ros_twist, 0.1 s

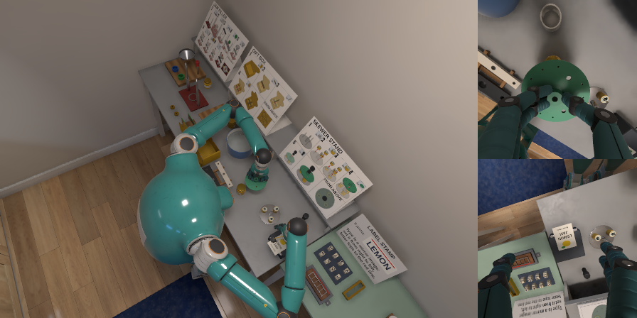R 360 -252 1033, 1 0 -100, 0 100 0, 126, tips 0 -75 146, 12 74 147, -12 74 147. L 372 107 936, 0 0 -100, 77 -64 0, 14, tips 0 14 145, 12 -16 146, -12 -18 146. Base. Camera -3 -449 2280, 21 45 -87, 95 -30 7

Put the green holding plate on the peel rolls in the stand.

right_twist: {linear: {x: 0.000, y: 0.000, z: 0.000}, angular: {x: 0.00, y: 0.00, z: 0.00}}
right_gripper: {position: 0.126}
right_thumb: {thumb_x: 0.000, thumb_y: 0.000, thumb_z: 0.000}
right_index: {index_x: 0.000, index_y: 0.000, index_z: 0.000}
right_middle: {middle_x: 0.000, middle_y: 0.000, middle_z: 0.000}
left_twist: {linear: {x: 0.000, y: 0.000, z: 0.000}, angular: {x: 0.00, y: 0.00, z: 0.00}}
left_gripper: {position: 0.000}
left_thumb: {thumb_x: 0.000, thumb_y: 0.000, thumb_z: 0.000}
left_index: {index_x: 0.000, index_y: 0.000, index_z: 0.000}
left_middle: {middle_x: 0.000, middle_y: 0.000, middle_z: 0.000}
cmd_vel: {linear: {x: 0.015, y: -0.030}, angular: {z: -0.03}}
